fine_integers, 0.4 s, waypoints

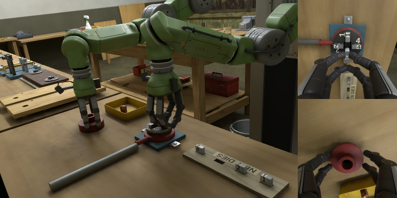R 646 -246 32, 0 0 -100, -25 -97 0, 79, tips 18 -48 147, 18 47 147, -18 47 147, -18 -48 147. L 523 26 65, -1 0 -100, -100 -7 1, 4, tips 18 9 146, 18 -11 146, -18 -5 145, -18 5 145. Base. Camera 927 588 389, -50 -80 -34, -82 56 -10
64619,-24637,3157,31163,-3962,4,7930,1838,-4819,14704,1842,4712,14728,-1842,4692,14725,-1842,-4814,14746,52298,2585,6453,22950,-21367,-50,377,1842,887,14604,1842,-1090,14610,-1842,-498,14520,-1842,502,14520,0,0,0

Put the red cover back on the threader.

64601,-24564,2034,31178,-4151,-20,8926,1838,-5219,14604,1842,5269,14665,-1842,5250,14662,-1842,-5214,14646,52220,2549,5869,22890,-21480,-100,0,1842,-1069,13516,1842,1794,13021,-1842,2023,12991,-1842,-2020,12990,-46,28,1
